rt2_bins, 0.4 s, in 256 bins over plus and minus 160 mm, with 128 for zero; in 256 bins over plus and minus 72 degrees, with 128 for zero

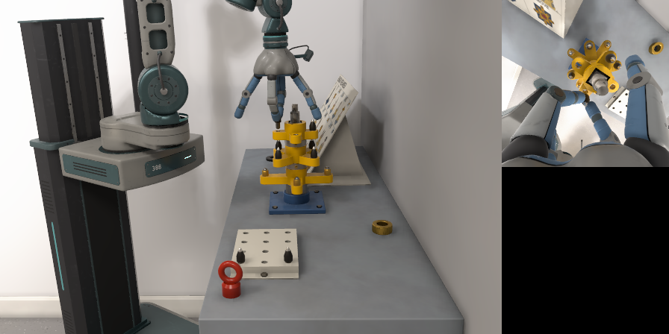R 403 189 241, 0 0 -100, 37 -93 0, 8, tips 0 -14 156, 98 0 156, 0 13 157, -100 0 155. Base. Camera 1111 -841 482, -59 76 -29, 80 60 -4

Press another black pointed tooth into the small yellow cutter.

0 128 129 114 128 128 128 255 128 128 128 128 128 128 128 128 128 128 128 128 128 128 128
